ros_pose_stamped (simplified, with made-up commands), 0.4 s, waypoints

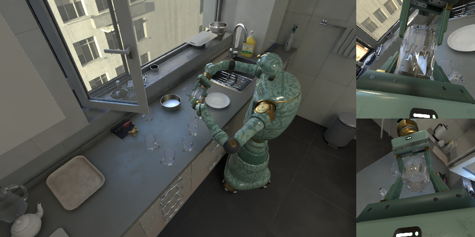R 517 127 268, 18 88 -44, 71 19 68, 69. L 537 171 236, 50 -81 -30, -71 -19 -68, 76. Base. Camera 225 1237 1137, 27 -65 -71, -93 -36 -3
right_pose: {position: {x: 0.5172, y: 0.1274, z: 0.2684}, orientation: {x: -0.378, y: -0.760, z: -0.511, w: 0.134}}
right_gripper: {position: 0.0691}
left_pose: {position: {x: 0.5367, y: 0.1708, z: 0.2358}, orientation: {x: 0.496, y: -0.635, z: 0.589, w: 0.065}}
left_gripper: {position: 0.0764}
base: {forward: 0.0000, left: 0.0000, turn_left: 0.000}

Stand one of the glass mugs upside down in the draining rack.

right_pose: {position: {x: 0.5180, y: 0.1275, z: 0.2690}, orientation: {x: -0.378, y: -0.758, z: -0.514, w: 0.136}}
right_gripper: {position: 0.0589}
left_pose: {position: {x: 0.5354, y: 0.1705, z: 0.2351}, orientation: {x: 0.495, y: -0.635, z: 0.589, w: 0.065}}
left_gripper: {position: 0.0986}
base: {forward: 0.0000, left: -0.0002, turn_left: 0.000}
